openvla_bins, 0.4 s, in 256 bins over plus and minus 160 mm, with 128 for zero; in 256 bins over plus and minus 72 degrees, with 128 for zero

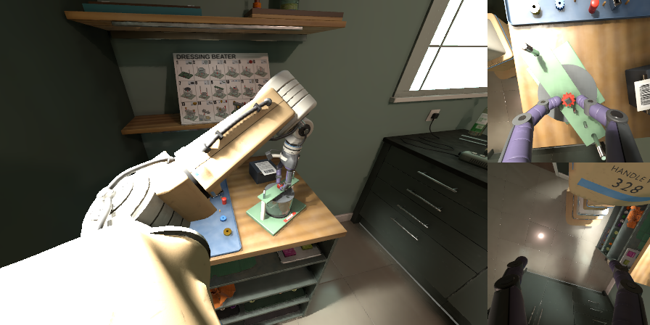R 306 199 -57, 0 86 52, -49 -45 75, 126, tips 0 -74 146, 0 74 147. L 142 83 684, -14 84 52, -18 -54 82, 23, tips 0 20 146, 0 -19 146. Base. Head 61 31. Camera 568, 0 -86 -52

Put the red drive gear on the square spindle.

128 128 128 128 128 128 255 128 128 128 128 128 128 106 113 125 128 138 134 72 128 133 128 128 125 128 128 128 128 128 128
